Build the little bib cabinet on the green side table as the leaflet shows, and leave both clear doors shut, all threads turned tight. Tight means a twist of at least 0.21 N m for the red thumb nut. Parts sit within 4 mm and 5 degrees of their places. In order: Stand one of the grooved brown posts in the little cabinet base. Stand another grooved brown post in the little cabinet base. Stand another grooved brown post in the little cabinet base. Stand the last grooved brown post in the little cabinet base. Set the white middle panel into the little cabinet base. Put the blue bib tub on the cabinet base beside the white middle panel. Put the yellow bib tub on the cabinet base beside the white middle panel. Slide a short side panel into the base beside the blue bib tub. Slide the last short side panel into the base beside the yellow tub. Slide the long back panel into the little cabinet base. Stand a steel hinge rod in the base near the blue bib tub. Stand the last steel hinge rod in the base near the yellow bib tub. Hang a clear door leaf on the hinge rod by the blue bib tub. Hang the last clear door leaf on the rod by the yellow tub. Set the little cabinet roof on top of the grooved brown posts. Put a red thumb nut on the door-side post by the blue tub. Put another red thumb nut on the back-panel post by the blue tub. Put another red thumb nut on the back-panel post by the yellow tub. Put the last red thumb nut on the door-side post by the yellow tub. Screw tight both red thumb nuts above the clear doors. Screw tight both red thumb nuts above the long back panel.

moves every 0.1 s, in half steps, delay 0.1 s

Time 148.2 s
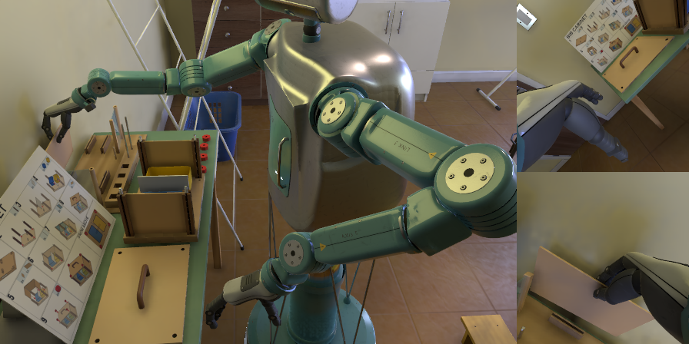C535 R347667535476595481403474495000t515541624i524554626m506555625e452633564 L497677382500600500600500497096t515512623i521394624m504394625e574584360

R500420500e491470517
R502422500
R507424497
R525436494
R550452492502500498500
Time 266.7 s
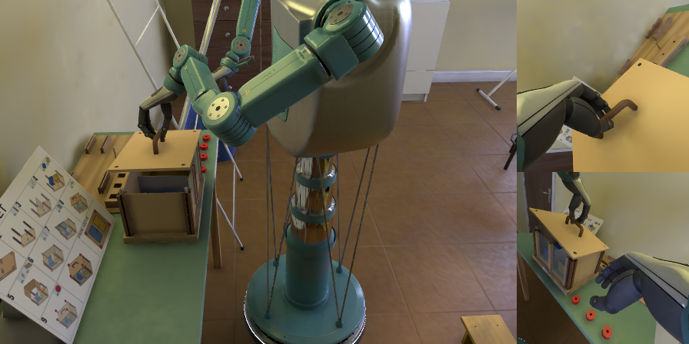C535 R463665582502589455409483462026t515526624i524567625m507567625e500573657 L432652513501597478600500505009t515464624i524441625m506440625e487612459

L501504492
L502512488510500500500
L500522484520500501500e520514461
L501526482524500502500m500508496e525516457
L502526486522500501500e526518462
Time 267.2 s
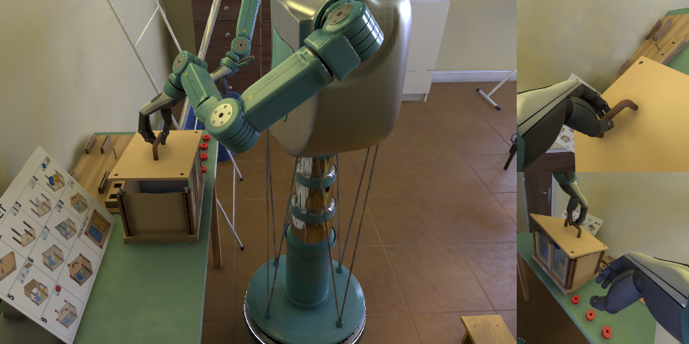C535 R463665582502589455409483462026t515526624i524567625m507567625e500573657 L432656510501599487600500505009t515464624i524441625m506440626e491615452

L501522492518500501500e523516471
L501516494514500500500e517512480
L501512496508498499500e510508487
hold
R500500500500498500500 L500506498500500500500
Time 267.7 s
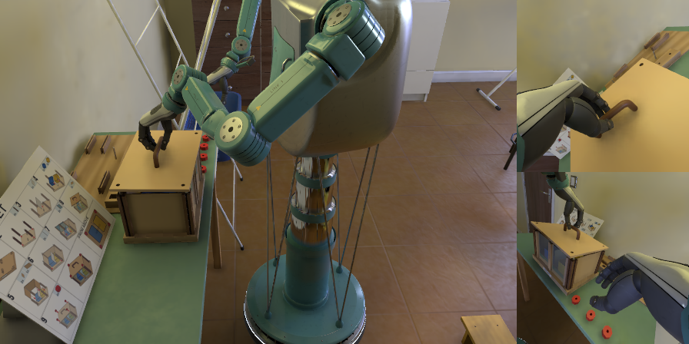C535 R463665582502589455409483462026t515526624i524567625m507567625e500573657 L432660509500600500600500506006t515463624i524442624m507442624e495618447

hold
Lt502490497m499505498
hold
hold
hold
L500488502
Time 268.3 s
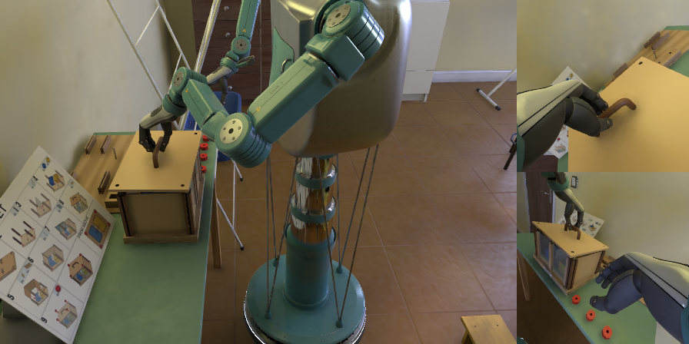C535 R463665582502589455410483461026t515526624i524567625m507567625e500573657 L432660509500600500600500505003t515461623i524443624m506442624e495618447

L500478502
L499472506494498499500
L500472510488498498500
L500474516482496499500
L499478520478496501500
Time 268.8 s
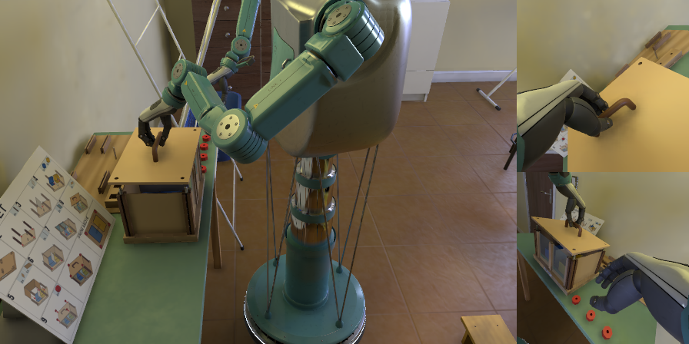C535 R463665582502589455410483461026t515526624i524567625m507567625e500573657 L432655510500600494600500506003t515461623i524443624m506442624e491615451

L499482520478496501500
L500486516482496499500
L501490508488498498500
hold
L500498500
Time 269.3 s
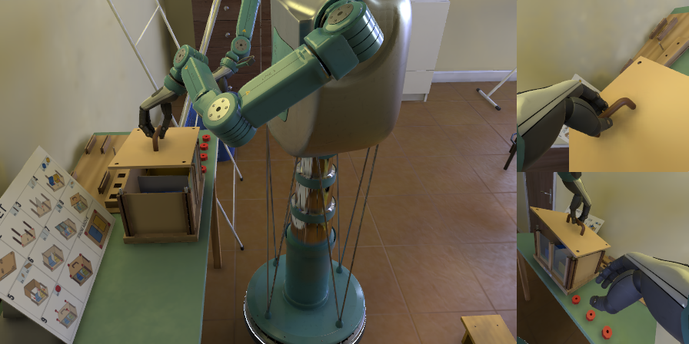C535 R463665582502589455409483461026t515526624i524567625m507567625e500573657 L432651513501598479600501509003t515461623i524443624m506442624e487612459

hold
hold
hold
hold
L500504498
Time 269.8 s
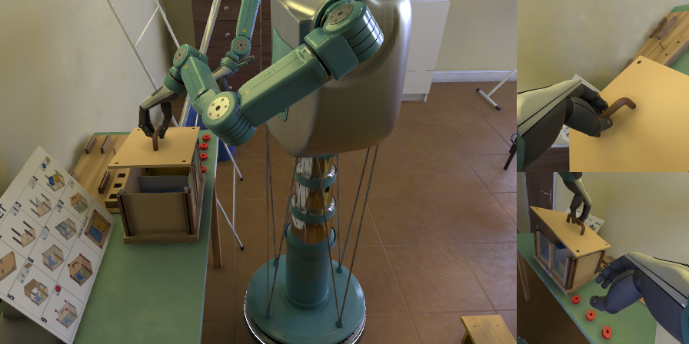C535 R463665582502589455410483461026t515526624i524567625m507567625e500573657 L432651513502598479600500509003t515461623i524443624m506442624e487612460

L502508498
L502510498498502500500
L500508498
L500506498
L501504496
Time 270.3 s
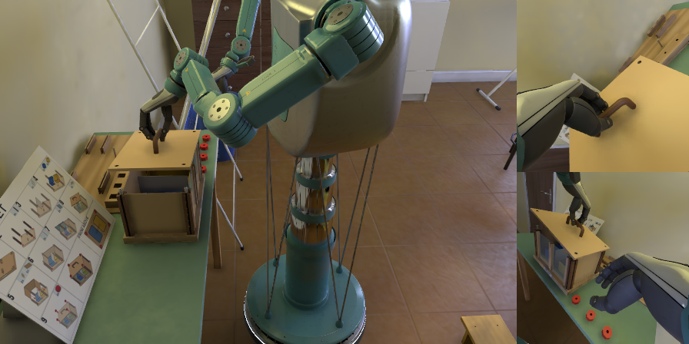C535 R463665582502589455410483461026t515526624i524567625m507567625e500573657 L432654513501598478600500508003t515461623i524443624m506442624e488613459

L501502494
L499502492502500500500
L500512488510500502500
L502522486520498501500
L502528486524498502500e525518459
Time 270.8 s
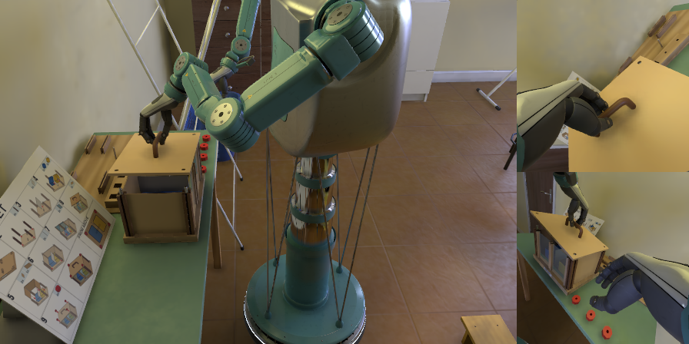C535 R463665582502589455410483461026t515526624i524567625m507567625e500573657 L432656511501599483600500508003t515461623i524443624m506442624e489614456

L502526488524500502500
L501522492518500501500
L501514494514500502500
L500506498508500501500
hold
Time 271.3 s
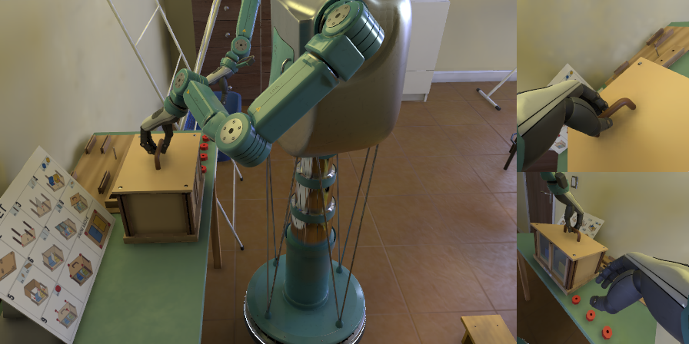C535 R463665582502589455410483461026t515526624i524567625m507567625e500573657 L432662509500600500600500509003t515461623i524443624m506442624e495618448

hold
L500498500
hold
hold
L500504500t503490497i499506498m500506498
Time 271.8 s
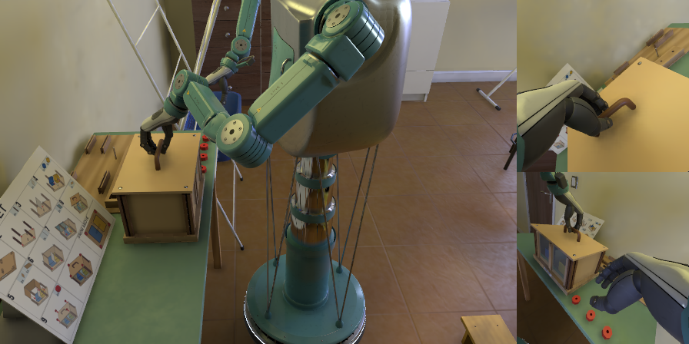C535 R463665582502589455410483461026t515526624i524567625m507567625e500573657 L432662509500600501600500509003t515461623i524443624m506442624e495619448

L500508500
L500510500
L500510500t502492498i499505499m499505498
L500508500t500497499i500502499m500501499
Lt500501500i500499500m500499500
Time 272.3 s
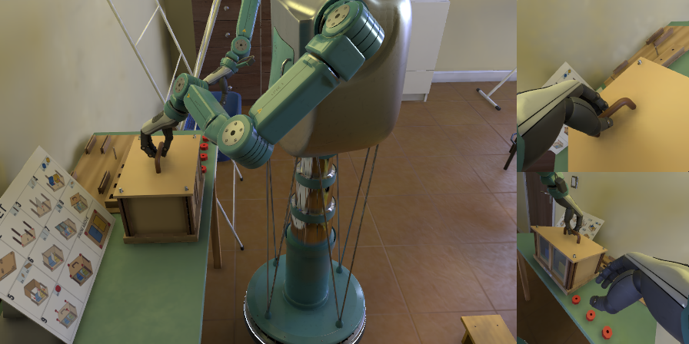C535 R463665582502589455410483461026t515526624i524567625m507567625e500573657 L432665509500600500600500509003t516461624i524443625m506443625e496619448

Lt500502500i500498500m500498500
Lt500502500i500498500m500497500
Lt500503500i500497500m500497500
Lt500507500i500494500m500494500
Lt500513501i500488501m500489501
Li500491501
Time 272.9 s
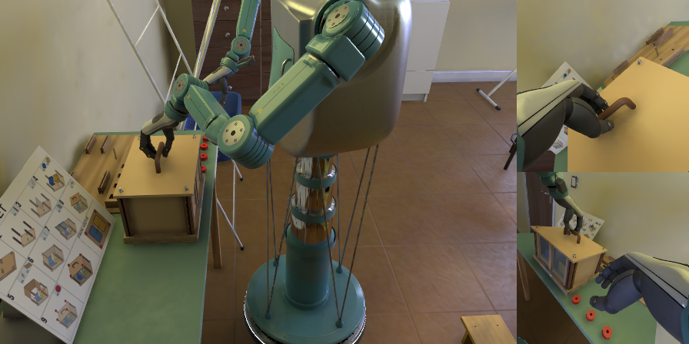C535 R463665582502589455410483461026t515526624i524567625m507567625e500573657 L432665509500600501600500509015t516467624i524437625m506437625e496620448

Lt500508500
Li500498500
hold
Lt500501500
hold
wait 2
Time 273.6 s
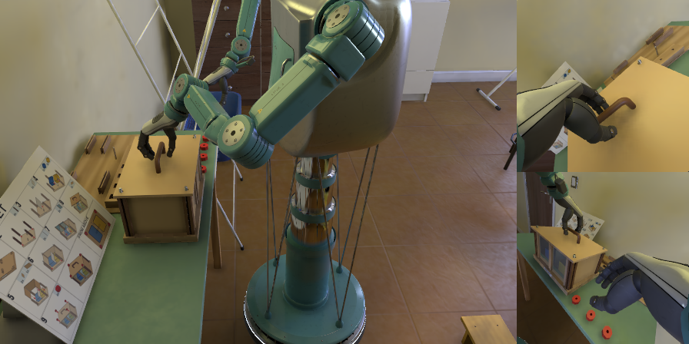C535 R463665582502589455410483461026t515526624i524567625m507567625e500573657 L432665509500600501600500509033t515478624i524429625m506429626e496620448

L500488500
L500474500
L500458500
L500448500
L500452502
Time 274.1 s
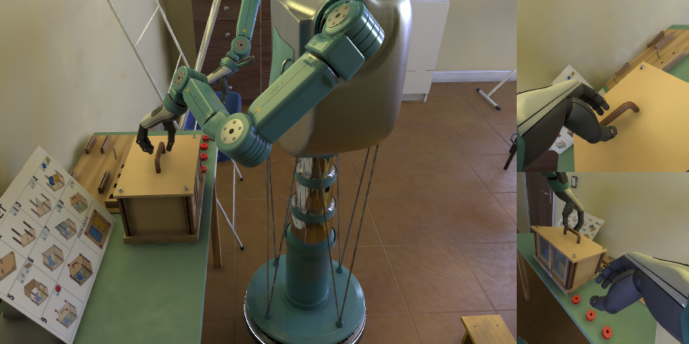C535 R463665582502589455410483461026t515526624i524567625m507567625e500573657 L432659509500600501600500509033t515478624i524429625m506429626e495618448

L500466502e488484496
L500484500
hold
L500500500
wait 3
B499504500
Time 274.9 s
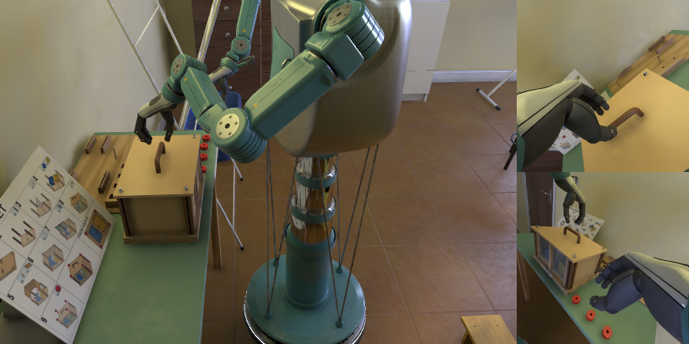C535 R463665582502589455410483461026t515526624i524567625m507567625e500573657 L432652509500600500600500509033t515478624i524429625m506429626e493615447

B496516500
R500498498 B492531500
B488541501
B488542501
B491534500
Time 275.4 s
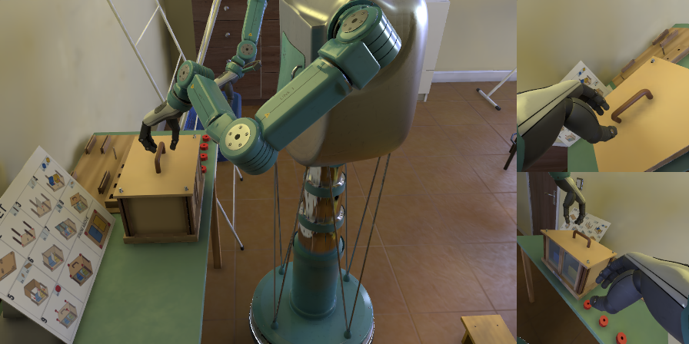C535 R471665566502589455410483461026t515526624i524567625m507567625e508573642 L441652493500600501600500509033t515478624i524429625m506429626e501615432

B495518500
hold
hold
hold
hold
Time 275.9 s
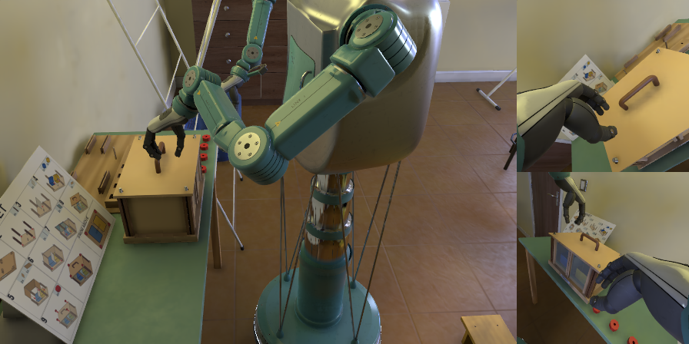C535 R473665563502589455410483461026t515526624i524567625m507567625e510573638 L443652490500600500600500509033t515478624i524429625m506429626e503615428

hold
hold
hold
hold
hold
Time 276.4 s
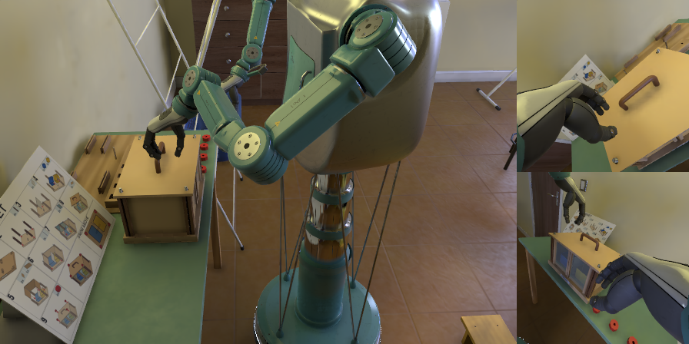C535 R473665563502589455410483461026t515526624i524567625m507567625e510573638 L443652490500600500600500509033t515478624i524429625m506429626e503615428

hold
R500506500 L500498500
R500516500e500514500 Le494510499
R500524500e494522499 L500498500e488518498
R500530500e490526498 Le486524498
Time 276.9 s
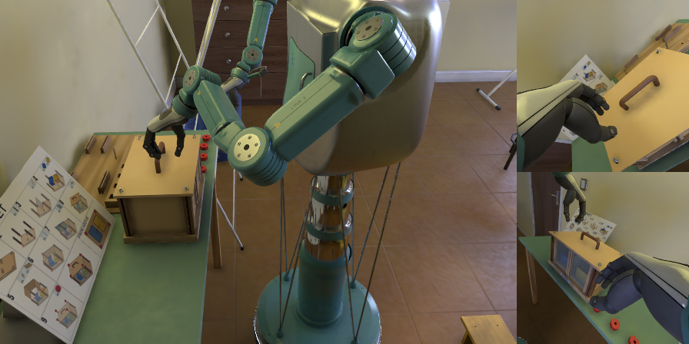C535 R473668563503589455410483461026t515526624i524567625m507567625e511575638 L443652490500600500600500509033t515478624i524429625m506429626e503616428

R498532500e492530499 Le484524500
R500536500e492532499 Le484526500
R500536500e492532499 Le484526500
R502534500e494530499 L500500500e486524502
R500526500e494524499 Le488520502
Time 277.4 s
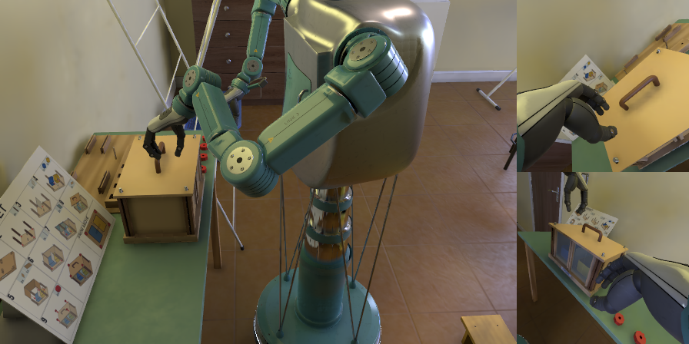C535 R473677563503589455410483461026t515526624i524567625m507567625e509583638 L443652490500600501600500509033t515478624i524429625m506429626e499623428

R500518500e496518499 L500500500e490514500
R500510500
hold
hold
hold
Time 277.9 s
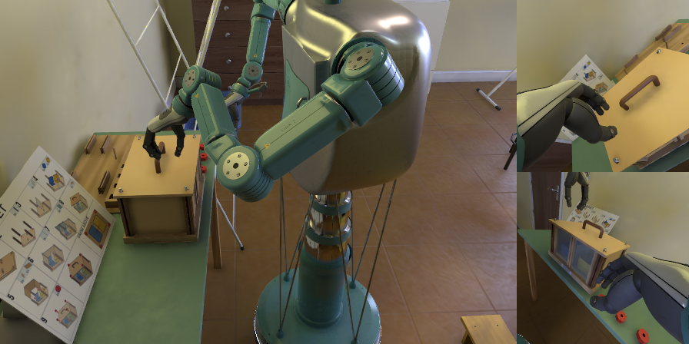C535 R473680562502589455410483461026t515526624i524567625m507567625e508587637 L443652490500600500600500509033t515478624i524429625m506429626e497626428

hold
R494506499504502501500t500496500i500504500m500504500 L508504485500502500500
R486512496508504499500t500493500i500507500m500507500 L519508469500504500500
R477520492514506500500 L531512444500506500500
R469528491518508501500i500504500 L540514427500508500500
R461536490524510500500 L547516416500508500500
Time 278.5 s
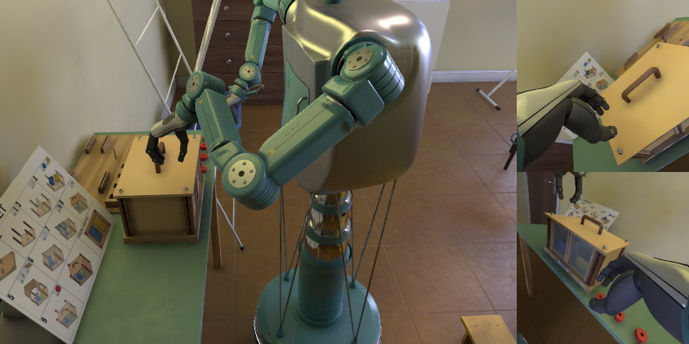C535 R470683562501592460409485462037t515521624i524573625m507573625e509591637 L446654484500600500600500506033t515478624i524429625m506429626e501627421

R457542489529510498500 L552516411500510498500
R455548487531510497500 L553518407500510498500e578488403
R453550487533512497500 L556520403498510500500e588476402
R455548487531510499500 L556520401498510500500
R461544488528508500500 L556518401500510498500
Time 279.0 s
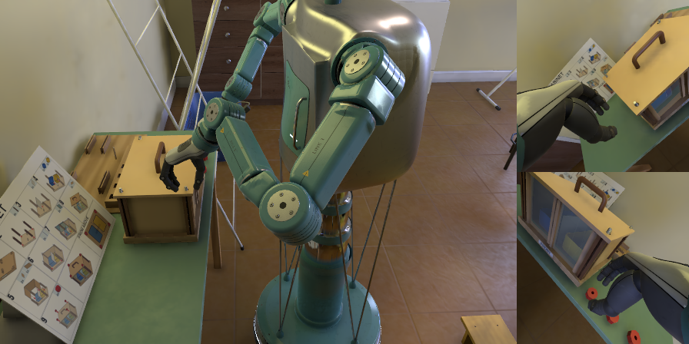C535 R457695559500599486405496470040t515520624i524574625m507574625e507615630 L461659457499600500600501497033t515478624i524429625m506429626e526624391

R471536491520508499500 L556518401500510498500
R481524495512506500500 L556518401500510500500
R490512498506502501500 L556518401500510500500
L558518402500512500500
R500502500 L556518403498510500500
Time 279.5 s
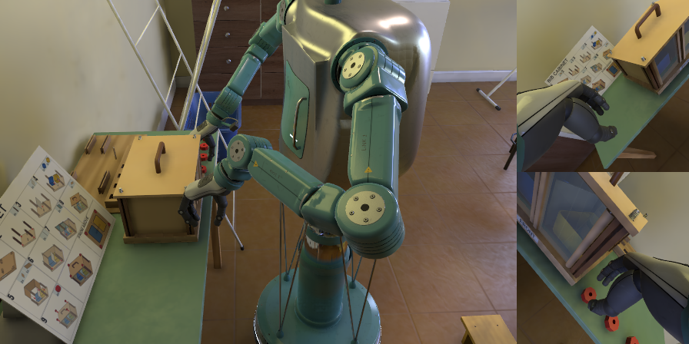C535 R452702558500600500403500474040t515520624i524574625m507574625e505623625 L476663431500600500599500487033t515478624i524429625m506429626e555605375

L551518407498510498500
L542514426500508498500
L528508450
L514504474500502500500
L504502490
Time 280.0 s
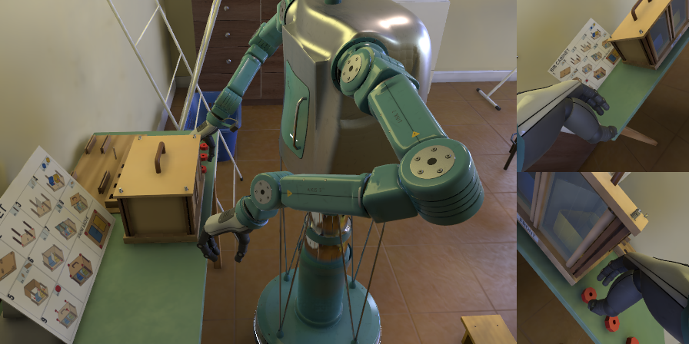C535 R452703558500600500403500474040t515520624i524574625m507574625e505623625 L487667412500600500598500480033t515478624i524429625m506429626e568588373

L500502498
hold
hold
hold
R500508500500498500500
R500518500500494500500
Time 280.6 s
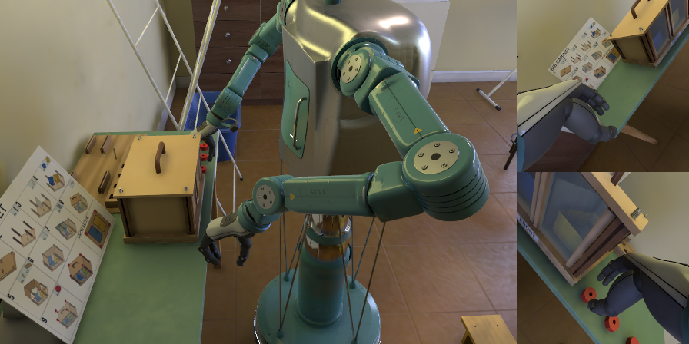C535 R452703558500600500403500474040t515520624i524574625m507574625e505623625 L487667411500600500598499480033t515478624i524429625m506429626e568588373

R500530500500490500500
R500534500500488500500t500503500i500498500m500497500
R498532500500488500500t500505500i500495500m500495500
R498522500500492500500
R500512500t500504500i500496500m500495500
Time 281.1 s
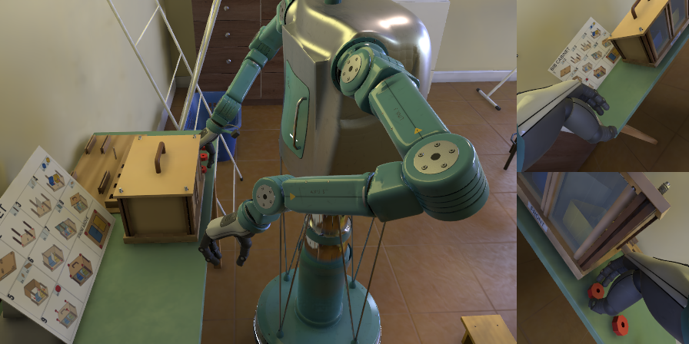C535 R451711558500600500406500465032t515523624i524570625m507570625e505626623 L487667411500600500598499480033t515478624i524429625m506429626e568588373

Rt500503500i500496500m500495500
Rt500503500i500496500m500495500
Rt500499500i500496500m499500500
Ri499500500m500499500
Rt500507499i499498500m500497499
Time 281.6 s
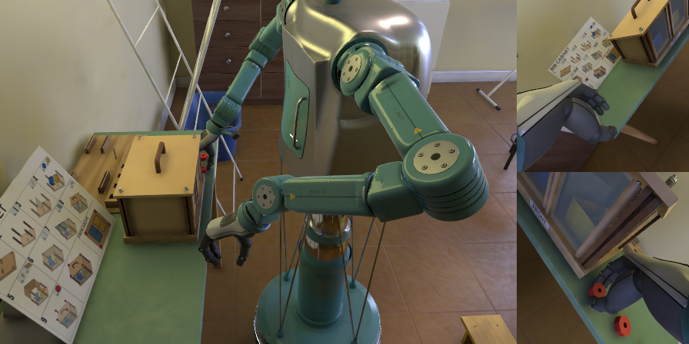C535 R451711558500600500406500465028t515524624i524566625m506567625e505626623 L487667411500600500598499480033t515478624i524429625m506429626e568588373

Rt501515497i499495499m500493498
Rt501511498i500496499m500495498
Rt501511497i500495498m499494498
Rt501511497i499494498
R500498500t501513497i499493499m500492498
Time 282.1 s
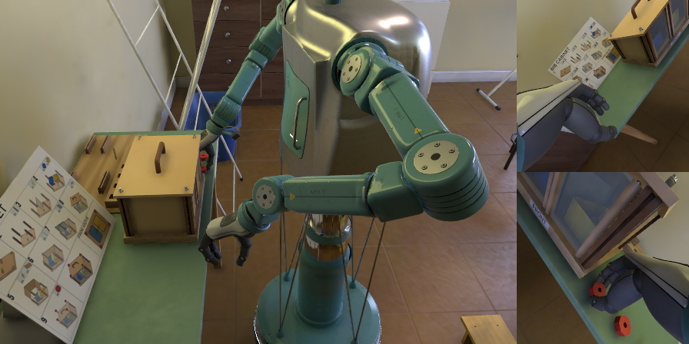C535 R451711558500600500406500465024t515527624i524566625m506565625e505626623 L487667411500600500598499480033t515478624i524429625m506429626e568588373

R500488500i499493499
R500474500t501513497i499492498
R500452500t501514497
R500434500t501515496m499493497e484456522
R498422500e484452522
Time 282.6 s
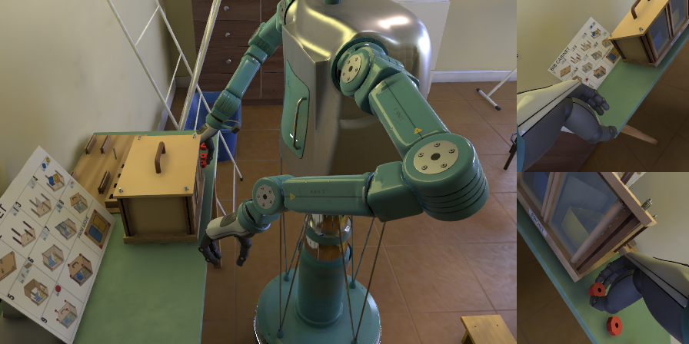C535 R452702558500600500406500465024t515526624i524565625m507564625e504620626 L487667411500600500598499480033t515478624i524429625m506429626e568588373

R498420500t502517496m499492497
R500418500
R502418500t502517495i499492498
R500418500
R500420500500498498500t501518495
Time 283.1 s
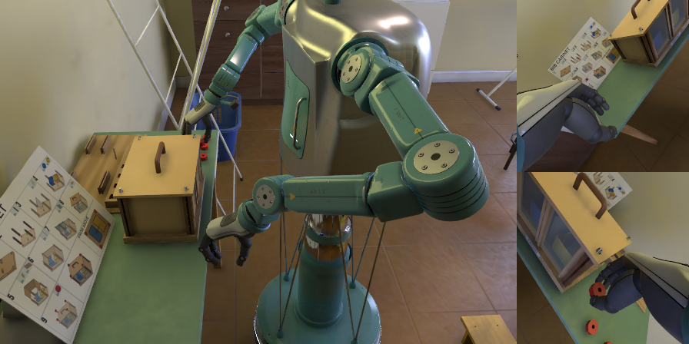C535 R452680558500600500406500465023t515527624i524566625m506564625e502608631 L487667411500600500598499480033t515478624i524429625m506429626e568588373

R499424496i498491497
R498430486498496498500
R496448459497490495500
R496466433493482493500
R494484410489474490500
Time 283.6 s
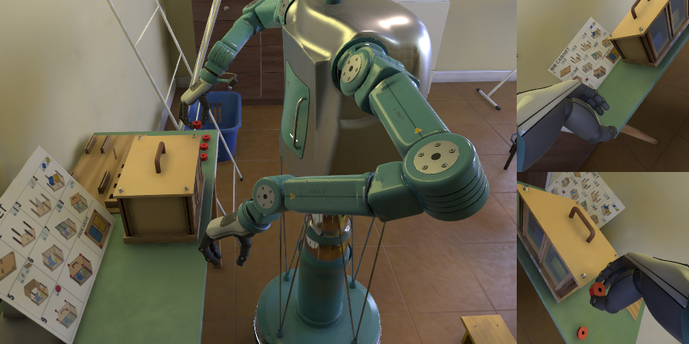C535 R451665552503600498409502459023t515527624i524566625m506564625e500603632 L487667411500600500598499480033t515478624i524429625m506429626e568588373

R492496397487470490500e448560445
R495500390488470488500
R495498390488470488500
R493498390485470490500
R493500390485470490500
